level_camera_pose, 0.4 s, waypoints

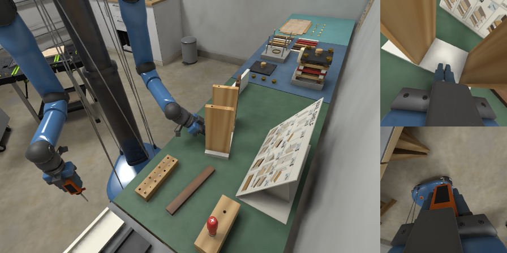R -533 712 412, 0 100 0, -95 0 -30, 46. L 50 703 659, 73 68 -1, -1 0 -100, 6. Base. Camera 1557, -5 70 71, 100 7 0
R367678353500600500405500470046 L513676415573568499499500400006 B500500500

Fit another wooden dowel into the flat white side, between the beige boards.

R367678353500600500405500470037 L513677415573568499499500400000
